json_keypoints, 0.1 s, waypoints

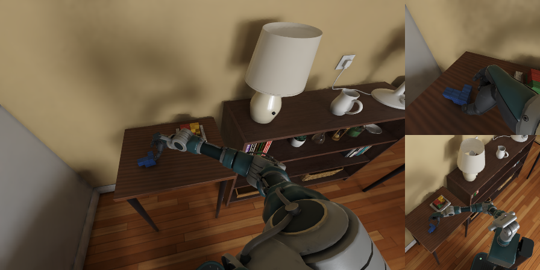R 645 -122 72, 15 60 -79, 98 -22 1, 46, tips 15 5 124, 15 88 125, 6 44 74, -10 40 66, -21 39 59. Base. Head -34 47. Camera 119 -49 700, 56 -38 -73, -56 -83 0
{"arm": {"points": [627.5, -193.7, 166.2, 613.0, -114.5, 71.4, 676.9, -128.9, 72.2], "thumb": [14.7, 5.2, 124.2], "index": [14.8, 87.7, 125.5], "middle": [6.0, 43.7, 74.2], "ring": [-9.6, 40.1, 65.8], "little": [-21.4, 39.3, 59.1]}, "base": [0.0, 0.0, 0.000], "head": [-0.600, 0.819]}

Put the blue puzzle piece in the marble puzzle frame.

{"arm": {"points": [627.4, -185.1, 155.9, 614.2, -106.0, 61.0, 677.0, -120.8, 61.9], "thumb": [14.7, 6.7, 124.2], "index": [14.8, 86.9, 125.5], "middle": [6.1, 43.8, 73.8], "little": [-21.4, 39.3, 58.9]}, "base": [0.2, 0.6, 0.001], "head": [-0.596, 0.819]}
